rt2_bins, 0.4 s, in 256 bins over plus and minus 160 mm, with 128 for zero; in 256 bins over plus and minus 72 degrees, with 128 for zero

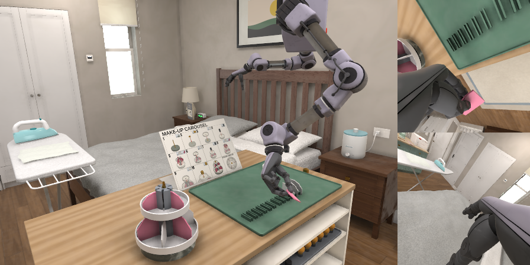R 439 -412 404, 19 2 -98, 98 -7 19, 96, tips 15 -12 123, 26 105 124, 5 106 125, -16 106 122, -40 102 103. L 2 525 152, -70 56 -45, -65 -23 73, 0, tips 15 -39 124, 21 -53 125, 5 -53 125, -12 -42 56, -28 -39 51. Base. Camera -50 1417 603, 37 -89 -26, -93 -38 -4

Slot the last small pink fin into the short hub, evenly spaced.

0 128 128 128 128 128 128 0 128 128 128 128 128 128 128 128 128 128 128 128 128 128 128 128 168 149 86 157 84 254 128 128 128 128 128 128 128 128 128 128 128 128 128 128 128 128 128 128
